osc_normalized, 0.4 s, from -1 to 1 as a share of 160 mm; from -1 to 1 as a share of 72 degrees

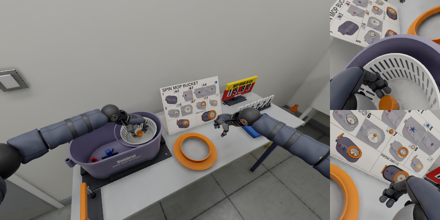R 579 -351 125, 0 0 -100, 100 5 0, 43, tips 15 17 124, 24 76 126, 6 75 125, -10 40 65, -21 39 59. L 610 75 122, 0 0 -100, -65 76 0, 38, tips 15 -20 125, 24 -74 126, 6 -74 126, -10 -40 62, -22 -40 56. Base. Camera 135 -9 674, 76 -8 -65, -11 -99 0

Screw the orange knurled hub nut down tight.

[0.000, 0.000, 0.000, 0.000, 0.000, 0.000, 0.10, 0.000, 0.000, 0.000, 0.000, 0.000, 0.000, 0.000, 0.000, 0.000, 0.000, 0.000, 0.000, 0.000, 0.000, 0.000, -0.001, -0.003, 0.000, 0.004, 0.002, 0.489, 0.21, 0.000, 0.000, 0.000, 0.000, 0.000, 0.000, 0.000, 0.000, 0.000, 0.001, 0.001, 0.010, -0.002, 0.001, 0.014, 0.000, 0.000, 0.000]
